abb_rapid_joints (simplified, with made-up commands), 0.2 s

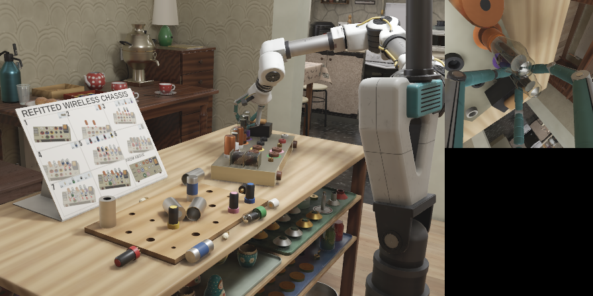R joints 124 46 -124 89 -113 63 -100, 758 -344 115, 57 -31 -76, 66 -38 65, 37, tips 0 -20 198, 24 14 199, -23 13 199. Torso joints 250. Base. Camera -417 1094 548, 64 -71 -28, -74 -67 3
MoveAbsJ [123.9,45.7,-124.4,88.8,-112.6,62.9,-100.0], v10, fine, tool0;
g_MoveTo 36.8;
Set_thumb [0.0,-20.4,197.9];
Set_index [24.2,13.8,199.2];
Set_middle [-22.6,13.1,199.0];
Set_torso [250.3];
Set_base [0.0,0.0,0.0];

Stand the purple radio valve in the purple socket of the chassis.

MoveAbsJ [123.9,45.7,-124.5,88.7,-112.5,62.9,-100.0], v10, fine, tool0;
g_MoveTo 39.3;
Set_thumb [0.0,-22.9,197.9];
Set_index [24.3,14.1,199.1];
Set_middle [-23.1,13.3,198.9];
Set_base [-0.1,-0.2,0.0];
